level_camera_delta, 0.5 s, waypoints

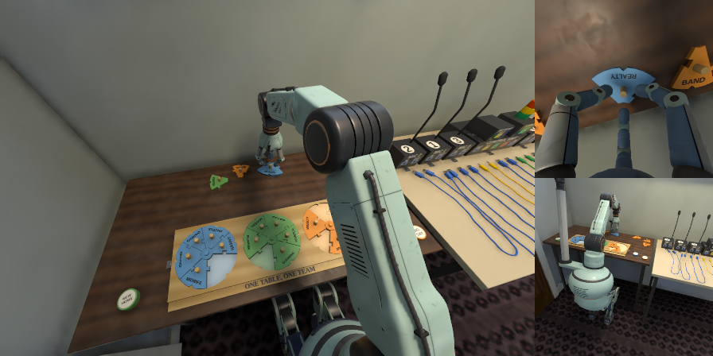R 12 528 545, 0 100 -1, -78 0 62, 38, tips 0 -27 146, 23 13 147, -24 14 147. Base. Head -13 50. Camera 1367, 0 76 65, 100 0 0

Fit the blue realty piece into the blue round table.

R501500506501500500498t500502500i498498500m502499500 B500500500
